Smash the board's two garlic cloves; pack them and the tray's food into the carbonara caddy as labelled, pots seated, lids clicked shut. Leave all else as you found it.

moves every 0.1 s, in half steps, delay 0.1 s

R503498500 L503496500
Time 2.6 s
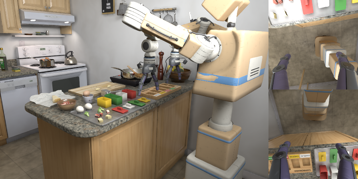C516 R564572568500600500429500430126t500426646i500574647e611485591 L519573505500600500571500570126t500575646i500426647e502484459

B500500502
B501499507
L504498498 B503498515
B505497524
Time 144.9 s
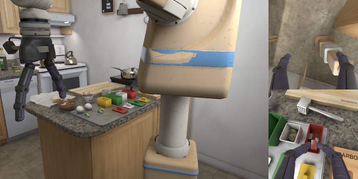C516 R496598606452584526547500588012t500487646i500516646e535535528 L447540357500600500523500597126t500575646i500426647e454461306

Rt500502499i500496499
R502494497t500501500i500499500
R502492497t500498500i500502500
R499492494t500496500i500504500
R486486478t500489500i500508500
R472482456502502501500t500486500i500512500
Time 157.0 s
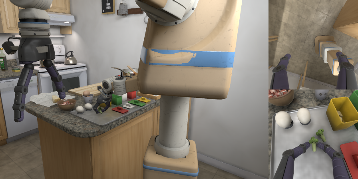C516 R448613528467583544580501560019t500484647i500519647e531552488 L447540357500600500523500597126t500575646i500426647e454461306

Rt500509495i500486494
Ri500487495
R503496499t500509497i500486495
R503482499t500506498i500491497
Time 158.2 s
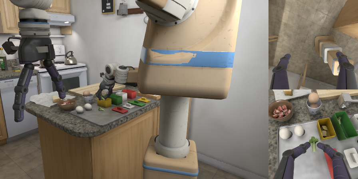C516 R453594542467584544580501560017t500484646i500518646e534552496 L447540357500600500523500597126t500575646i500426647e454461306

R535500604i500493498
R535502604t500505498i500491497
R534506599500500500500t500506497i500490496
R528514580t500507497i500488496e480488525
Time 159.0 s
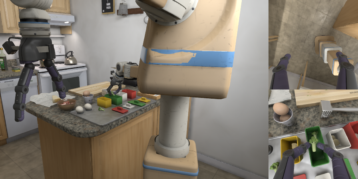C516 R463599574467584543580501560017t500485646i500518646e528549499 L447540357500600500523500597126t500575646i500426647e454461306

Rt500504498i500494498
R502498497
hold
hold
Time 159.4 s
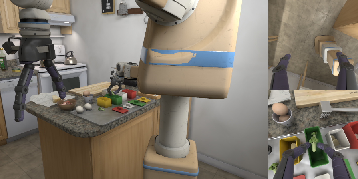C516 R463599574467584543580501560017t500484646i500518646e528549499 L447540357500600500523500597126t500575646i500426647e454461306

hold
R503496499t500502499i500497499
R503494499t500500501i500499500
Rt500498500i500502500
R501492496t500496500i500504500
R495486479500494500500t500488499i500511500
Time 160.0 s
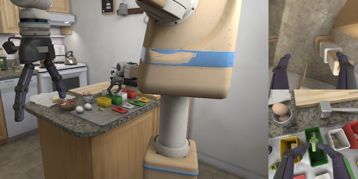C516 R463598574467584543580501560020t500483647i500519647e528549499 L447540357500600500523500597126t500575646i500426647e454461306

R485480458500488500500t500487500i500511500
R477482435500482500500i500508500
R469486418500478500500t500496500
R466494408500476500500
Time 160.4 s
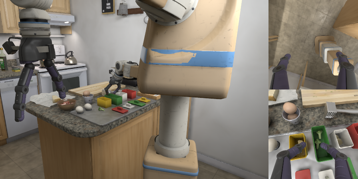C516 R460596567464584541575500566042t500470646i500529647e530551495 L447540357500600500523500597126t500575646i500426647e454461306

R466498408500476500500
R470508414500476500500
R471516422500478500500e509504480
R477522438500482500500e506502487
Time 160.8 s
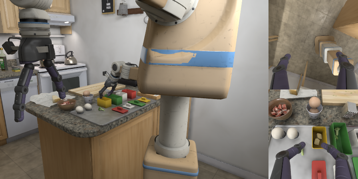C516 R451596546457584534561500579044t500469646i500530647e533553487 L447540357500600500523500597126t500575646i500426647e454461306

R483524454500486500500
R491516474499492502500
hold
R503498499
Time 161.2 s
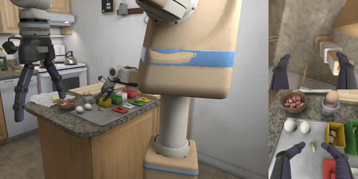C516 R448601538455584530555499584044t500469646i500530647e534553486 L447540357500600500523500597126t500575646i500426647e454461306

hold
hold
R504522498t500505500i500495500
R504548498
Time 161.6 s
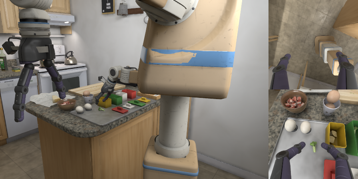C516 R448601538454584530555500584044t500469646i500530647e534553485 L447540357500600500523500597126t500575646i500426647e454461306

R504560498t500505500i500495500
R504550501500498500500t500505500i500495500
R506532499t500505500i500495500
R503510499500500500500t500505500i500495500
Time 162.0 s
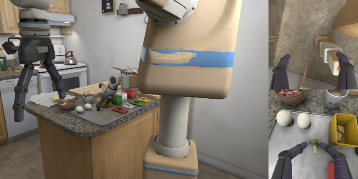C516 R448613537454584529554500584030t500477646i500524647e533553484 L447540357500600500523500597126t500575646i500426647e454461306

Rt500505500i500495500
Rt500505500i500495500
Rt500505500i500495500
Rt500505500i500495500
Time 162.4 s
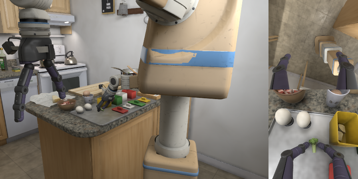C516 R448613537454584530554500584022t500481646i500520647e533553484 L447540357500600500523500597126t500575646i500426647e454461306

Rt500502499i500496499
Rt500505498i500491497
R503500499t500508496i500487494
Ri500487495
Rt500509497
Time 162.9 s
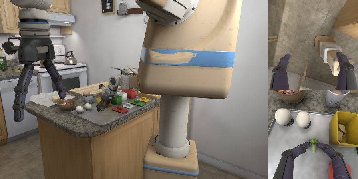C516 R448613537454584530554500584018t500483646i500517646e533553484 L447540357500600500523500597126t500575646i500426647e454461306

R503496499
R503484499
R503470502t500508497i500490497
R504452505t500505499i500494499
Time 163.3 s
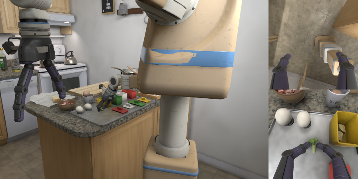C516 R448611537454584530554500584017t500483646i500517646e533553484 L447540357500600500523500597126t500575646i500426647e454461306

R507438507t500504499i500496499
R514428519i500495499
R524428536t500505498i500494498
R538452558t500506498i500492498
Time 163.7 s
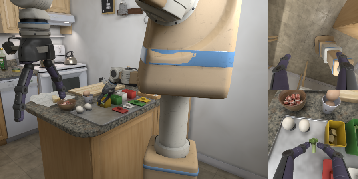C516 R450599540454584530554500584019t500483646i500518647e533553484 L447540357500600500523500597126t500575646i500426647e454461306

R549480573i500491497
R557496583i500492497
R557500583t500504498i500494498
R555502582
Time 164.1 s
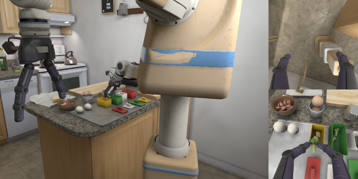C516 R460595555454584529554500584018t500483646i500518646e528552485 L447540357500600500523500597126t500575646i500426647e454461306

R554506576e487492544
R544514562
R534518546
R520510524
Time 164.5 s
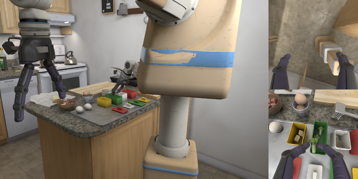C516 R469598569454584529554500584019t500483646i500518646e526550493 L447540357500600500523500597126t500575646i500426647e454461306

hold
hold
hold
hold
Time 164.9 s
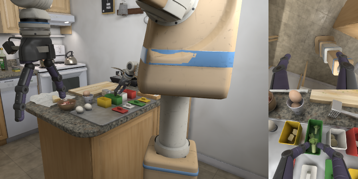C516 R471599571454584530554500584019t500483646i500518646e526550494 L447540357500600500523500597126t500575646i500426647e454461306

hold
Rt500502499i500497499
R503496499t500500501i500499500
R503494499t500498500i500502500
R499492497t500496500i500504500
R483482486500504500500t500489499i500511500
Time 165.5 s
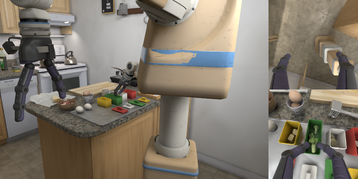C516 R471598571454584530554500584022t500481646i500519647e526550493 L447540357500600500523500597126t500575646i500426647e454461306

R466472472500506500500t500486500i500514500
R444474451502510501500t500489500i500511500
R428486436502512501500t500495500i500506500
R418494429502512501500
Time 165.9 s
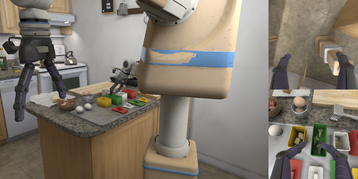C516 R464594566456584532558500582046t500468646i500531647e527551491 L447540357500600500523500597126t500575646i500426647e454461306

R416496428501512503500
R416498428501512503500
R416498428502512501500
R416498428502512501500
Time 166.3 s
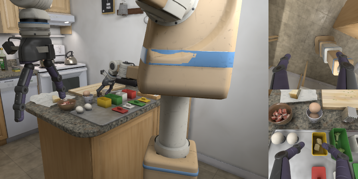C516 R444594550458583537566500575048t500467646i500532647e525550493 L447540357500600500523500597126t500575646i500426647e454461306

R416498428502512501500e438474508
R421498431501512503500
R427498437501510503500
R437502444500508500500
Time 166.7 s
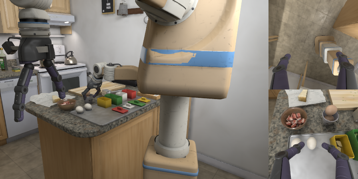C516 R429594537461582541572499570048t500467646i500532647e516546494 L447540357500600500523500597126t500575646i500426647e454461306

R453502455500506500500
R474500475
hold
R503498499
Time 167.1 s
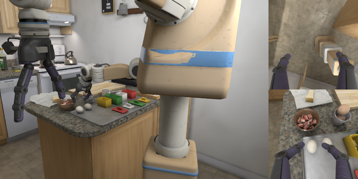C516 R418595528463582543575499566049t500467646i500532647e504540489 L447540357500600500523500597126t500575646i500426647e454461306

hold
hold
hold
R504516498502502501500
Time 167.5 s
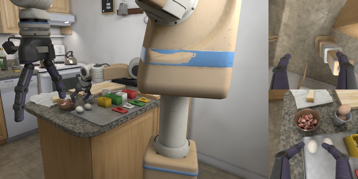C516 R418595528462582543575500566049t500467646i500532647e504540489 L447540357500600500523500597126t500575646i500426647e454461306

R502534497
R502544497
R504542498499500502500
R504538498
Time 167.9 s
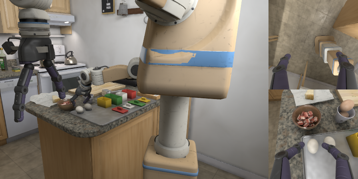C516 R418603528463582544576499565048t500467646i500532647e503540487 L447540357500600500523500597126t500575646i500426647e454461306

R503534499
R503518499
R504506501
hold
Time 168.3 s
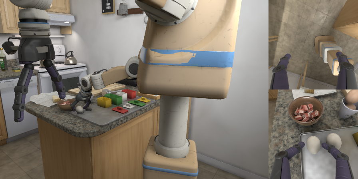C516 R418609527462582544576500565049t500467646i500532647e501539487 L447540357500600500523500597126t500575646i500426647e454461306

hold
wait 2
R506496502
R505494503
hold
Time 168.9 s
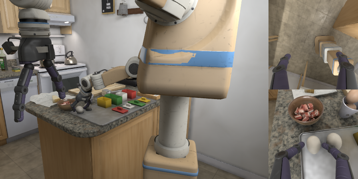C516 R418609527462582543576500566049t500467646i500532647e502539487 L447540357500600500523500597126t500575646i500426647e454461306

hold
hold
Rt500505500i500495500
hold
Ri500495500
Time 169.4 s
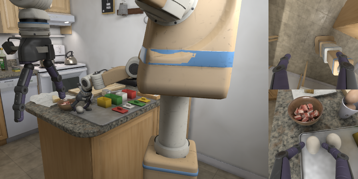C516 R418609528462582543576500566042t500470646i500529647e502539487 L447540357500600500523500597126t500575646i500426647e454461306

Rt500505500i500495500
Rt500505500i500495500
R504498501t500499500i500495500
Rt500502499i500495498
